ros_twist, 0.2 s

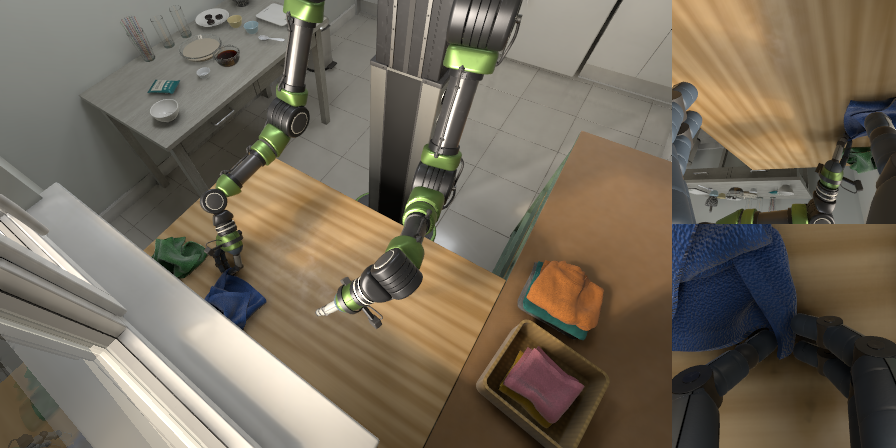R 670 -204 827, 47 0 -88, 2 -100 1, 11, tips 0 -14 145, 12 14 147, -12 14 146. L 590 205 1011, -15 -38 -91, 94 -35 -1, 126, tips 0 73 146, 12 -71 147, -12 -71 147. Base. Camera 820 407 1833, -40 -35 -85, -57 82 -7

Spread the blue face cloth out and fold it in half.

right_twist: {linear: {x: 0.001, y: 0.006, z: 0.000}, angular: {x: 0.00, y: 0.00, z: 0.00}}
right_gripper: {position: 0.001}
right_thumb: {thumb_x: 0.000, thumb_y: 0.035, thumb_z: -0.017}
right_index: {index_x: 0.000, index_y: -0.026, index_z: -0.007}
right_middle: {middle_x: 0.000, middle_y: -0.025, middle_z: -0.009}
left_twist: {linear: {x: 0.000, y: 0.000, z: 0.000}, angular: {x: 0.00, y: 0.00, z: 0.00}}
left_gripper: {position: 0.126}
left_thumb: {thumb_x: 0.000, thumb_y: 0.000, thumb_z: 0.000}
left_index: {index_x: 0.000, index_y: 0.000, index_z: 0.000}
left_middle: {middle_x: 0.000, middle_y: 0.000, middle_z: 0.000}
cmd_vel: {linear: {x: 0.000, y: 0.000}, angular: {z: 0.00}}
